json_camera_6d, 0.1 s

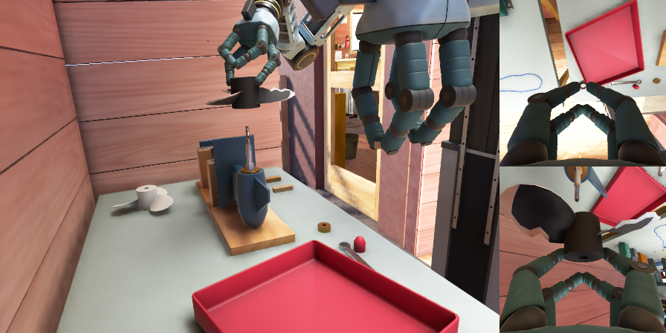R -17 -170 616, -31 88 -37, 86 9 -51, 45, tips 19 -29 130, 19 32 131, -19 5 124, -19 -5 124. L 137 -29 305, 7 96 29, -19 -27 94, 6, tips 18 12 131, 19 -11 130, -19 -5 128, -19 5 128. Base. Camera 355, -7 -96 -29
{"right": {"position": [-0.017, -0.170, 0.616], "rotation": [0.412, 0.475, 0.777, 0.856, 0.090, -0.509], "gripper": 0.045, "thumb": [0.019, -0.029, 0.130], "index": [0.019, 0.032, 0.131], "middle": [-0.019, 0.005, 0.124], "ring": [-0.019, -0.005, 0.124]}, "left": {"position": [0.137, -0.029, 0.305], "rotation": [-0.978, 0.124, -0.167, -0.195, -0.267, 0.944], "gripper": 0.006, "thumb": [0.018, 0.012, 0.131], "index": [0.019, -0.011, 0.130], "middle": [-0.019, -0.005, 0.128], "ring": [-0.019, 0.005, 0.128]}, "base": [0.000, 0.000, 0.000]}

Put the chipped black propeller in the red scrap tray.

{"right": {"position": [-0.013, -0.143, 0.566], "rotation": [0.402, 0.474, 0.784, 0.865, 0.084, -0.495], "gripper": 0.030, "thumb": [0.018, 0.002, 0.118], "index": [0.019, -0.017, 0.105], "middle": [-0.019, -0.014, 0.112], "ring": [-0.019, 0.013, 0.112]}, "left": {"position": [0.137, -0.029, 0.305], "rotation": [-0.978, 0.124, -0.167, -0.195, -0.269, 0.943], "gripper": 0.000, "thumb": [0.018, -0.007, 0.122], "index": [0.020, 0.016, 0.115], "middle": [-0.019, 0.013, 0.117], "ring": [-0.019, -0.013, 0.117]}, "base": [0.000, 0.000, 0.000]}
